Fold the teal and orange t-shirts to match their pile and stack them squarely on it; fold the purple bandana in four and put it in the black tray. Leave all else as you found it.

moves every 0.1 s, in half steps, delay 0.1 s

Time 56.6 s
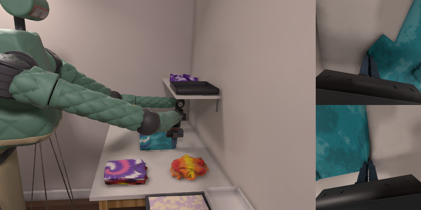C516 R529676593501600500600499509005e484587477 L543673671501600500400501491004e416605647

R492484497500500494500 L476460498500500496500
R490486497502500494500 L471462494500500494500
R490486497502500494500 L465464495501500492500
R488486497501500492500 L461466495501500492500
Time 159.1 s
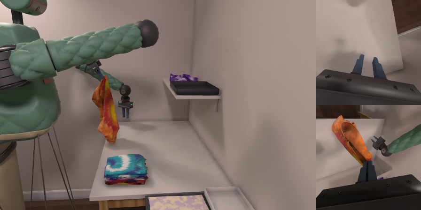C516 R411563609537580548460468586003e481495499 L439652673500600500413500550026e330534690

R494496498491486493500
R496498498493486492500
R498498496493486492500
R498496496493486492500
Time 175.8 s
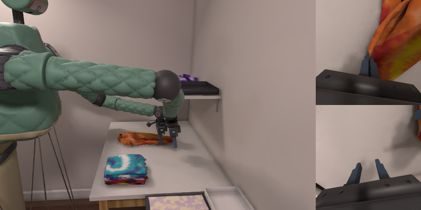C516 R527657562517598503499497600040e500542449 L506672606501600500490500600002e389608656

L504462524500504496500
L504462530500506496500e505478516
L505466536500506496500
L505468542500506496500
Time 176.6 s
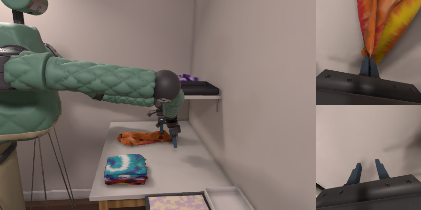C516 R527657562517598503499497600040e500542449 L509659623507600499499501600002e385598665

L511484559499508492500
L511488559499508492500
L511492559499510492500
L509496560499510492500
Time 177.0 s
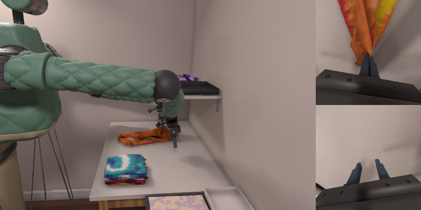C516 R527657562517598503499497600040e500542449 L512657636513599497506502600002e381594669

L511500559499508492500
L510502557500508494500
L510506555500508494500
L508510552499508492500
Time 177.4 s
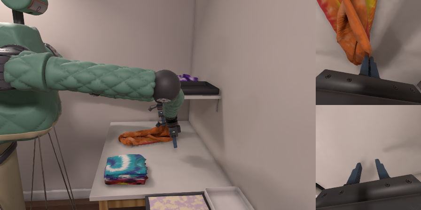C516 R527657562517598503499497600040e500542449 L514658649517598496512502599002e379592671

L508516548499508492500
L507518544502508494500
L505522536502506496500
L504524532500504496500
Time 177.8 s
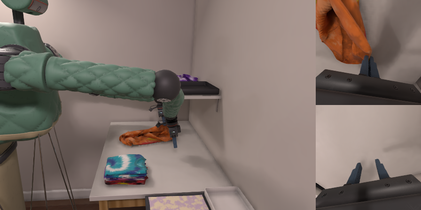C516 R527657562517598503499497600040e500542449 L516662660521598494518502598002e378592671

L504526526500504496500
L502528520
L501526514500502498500
L500520506500502498500
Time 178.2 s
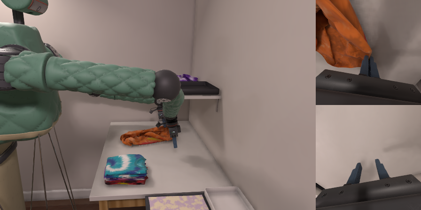C516 R527657562517598503499497600040e500542449 L517669665523597493521502598002e379594669

L498514502e521508488
L498510498
hold
hold
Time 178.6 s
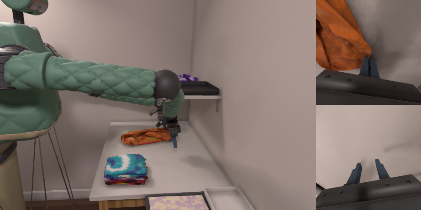C516 R527657562517598503499497600040e500542449 L517673666524597493521502598002e379595669

hold
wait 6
B500497500
B500488500
B500478500
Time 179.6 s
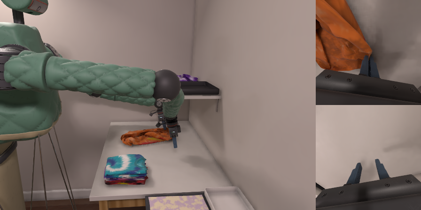C516 R527657561517598503499497600040e501542446 L518673665524597493521502598002e380595667

L499492492 B500476500
L499490492 B501485501
hold
hold
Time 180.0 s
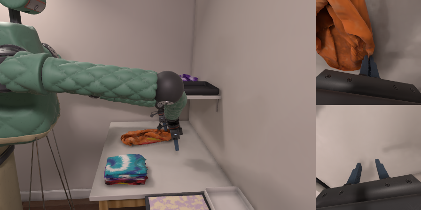C516 R529657551517598504499496600040e502542440 L519671656524597494521501598002e381595660

hold
hold
hold
hold
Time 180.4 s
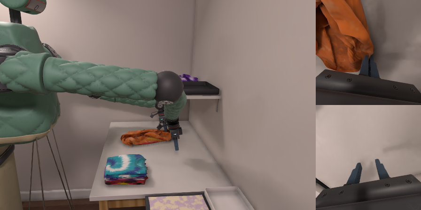C516 R529657555517598503499497600040e502542440 L519674658524597493521502598002e381595661

hold
hold
hold
R498498500 L488492497500502498500
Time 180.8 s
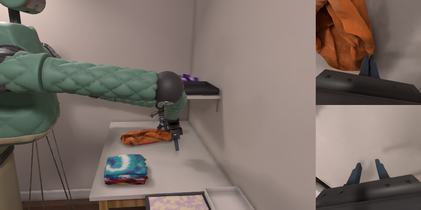C516 R529657553517598504499496600040e502542440 L519673657523597493521502598002e381595660

L477482490500504498500
L465472485502506498500
L457466483502508496500
L446458480500508494500
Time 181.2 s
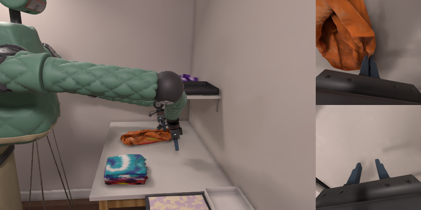C516 R529657553517598503499497600040e502542440 L514669655525597493524501597002e373591664

R498496498 L440450477500510494500
L440448477502512494500
L444444476502514494500
L452440476500514494500
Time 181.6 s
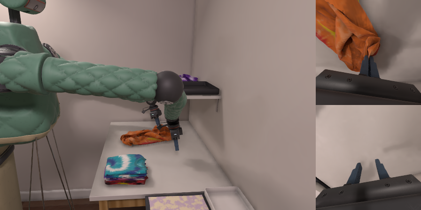C516 R529657553517598503499497600040e502542440 L502659651529595492532498595002e360582671

L456438473500516494500
L460434473499518492500
L460432473497520492500
L462426473497520492500
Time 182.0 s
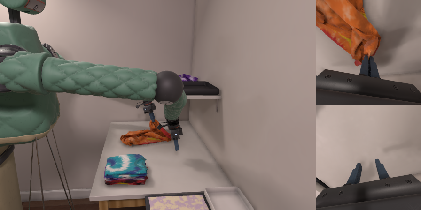C516 R529657553517598503499497600040e502542440 L492646645533594488543496590002e350570676

L464426473499518492500
L466424471499520492500
L468422470499520492500
L470420470499520492500
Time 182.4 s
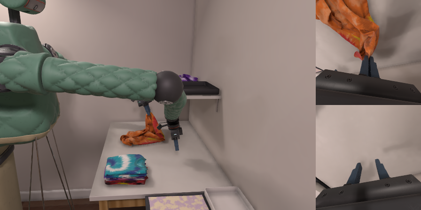C516 R529657553517598503499497600040e502542440 L485631639536592483555494583002e343556680

L470420470499518492500
L472420470497518492500
L474420472497520490500
L472418472499520490500
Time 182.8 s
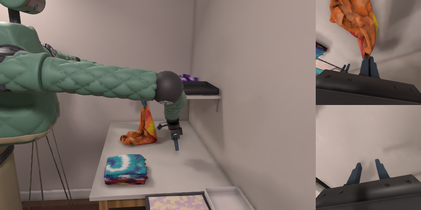C516 R529657553517598503499497600040e502542440 L479614633539589477565491575002e337542682

L472420474499518492500
L474420474497518492500
L476422474495518492500
L474420474495518492500
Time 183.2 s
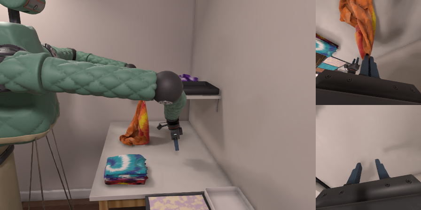C516 R529657553517598503499497600040e502542440 L474598628541586470574487566002e331527682

L474422472496516494500
L474420474496516494500
L474420474494516494500
L476422476494516494500
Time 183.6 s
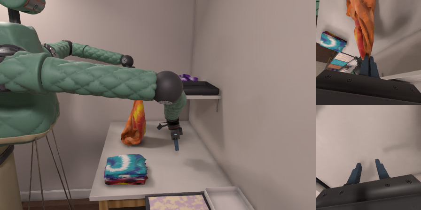C516 R529657553517598503499497600040e502542440 L468581623541583463581485557002e325514680

L476420476493516492500
L476418474495516492500e488494497
L476418474495516492500
L478418476494516494500
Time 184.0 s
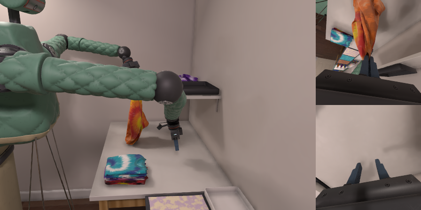C516 R529657553517598503499497600040e502542440 L464564618541579455586483548002e320507678

L478418476494516494500
L478418476495516492500
L478418476495516492500
L480418475494516494500
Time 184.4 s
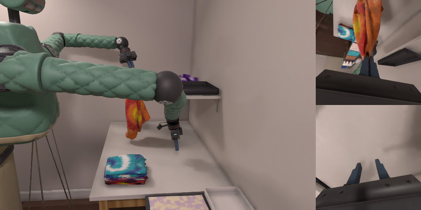C516 R529657553517598503499497600040e502542440 L459547613539576447590480538002e316504677

L482418477494516494500
L484430481496514494500
L487442483496512494500
L489454487498508496500
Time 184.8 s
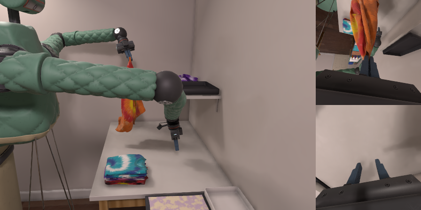C516 R529657553517598503499497600040e502542440 L456532609536572441593478529002e316507677

L491464491498506498500
L495482492
hold
hold
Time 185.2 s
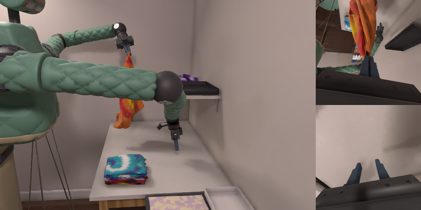C516 R529657553517598503499497600040e502542440 L455526608534571438594477526002e317508678

L496496496
hold
hold
hold
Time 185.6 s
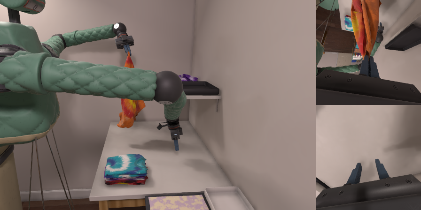C516 R529657553517598503499497600040e502542440 L455526608534571438594477526002e317508678

hold
L498496496
hold
hold
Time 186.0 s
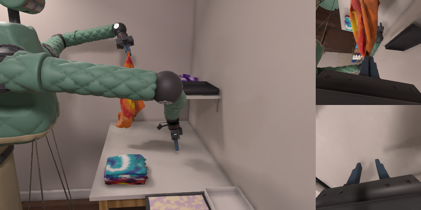C516 R529657553517598503499497600040e502542440 L455526607534571438594477526002e317508678

hold
hold
hold
hold
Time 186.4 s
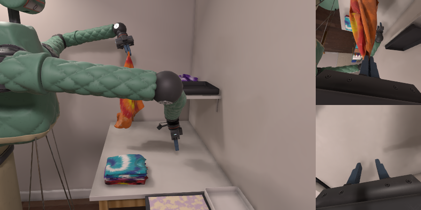C516 R529657553517598503499497600040e502542440 L455526607534571438594477526002e317508678

hold
hold
hold
hold
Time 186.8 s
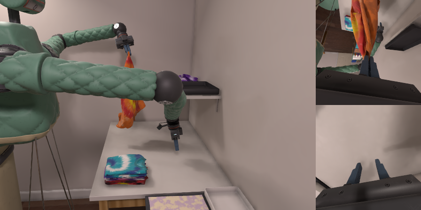C516 R529657553517598503499497600040e502542440 L455526607534571438594477526002e317508678

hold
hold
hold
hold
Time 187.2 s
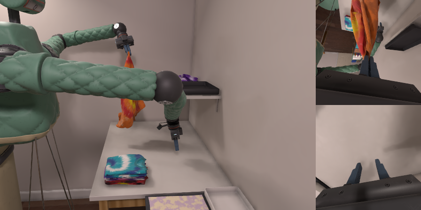C516 R529657553517598503499497600040e502542440 L455526607534571438594477526002e317508678

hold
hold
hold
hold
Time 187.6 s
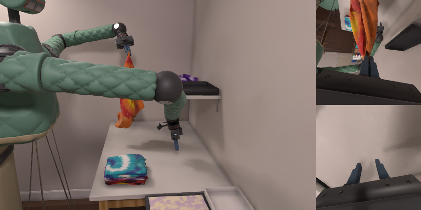C516 R529657553517598503499497600040e502542440 L455526607534571438594477526002e317508678

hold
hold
R496494494504502502520 L496498496500498500500
R491492493506506504500 L498500496500496500500
R489488489510510505500 L498500496500492502500
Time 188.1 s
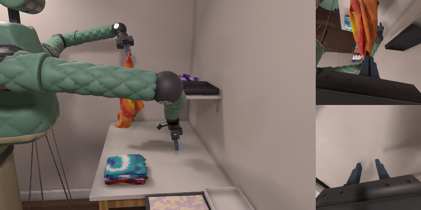C516 R529657553516599505501495600057e502542438 L455526607535571438594477527002e316507677

R483486489514512505500 L498500496500488502500
R479482486519514507500 L498500496498486502500
R475480484521516510500 L498502496498484504500
R477478484521518510500 L498502496498482504500e500484496
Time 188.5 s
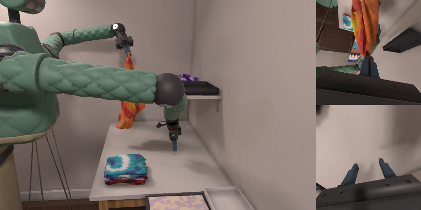C516 R525654550513598515511484598060e502544427 L455527607539571441591480536002e313504676

R475478486523518510500 L498504496498480504500
R471478486523518510500 L498504498498480504500
R471478486523518510500 L498502498500482504500
R469476486523520510500 L498502498500482504500
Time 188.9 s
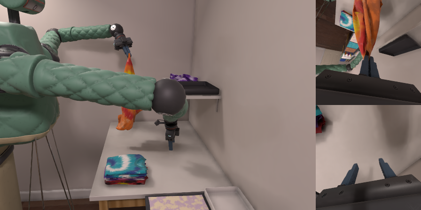C516 R520650548508595529526470592060e501547414 L456529607545572446585483549002e310497673

R469476486523518510500 L498502496498480504500
R469478488521518510500 L498504498498480504500
R467476491521518510500 L498504498498482504500
R465474491523518510500e486524455 L498502496498482504500
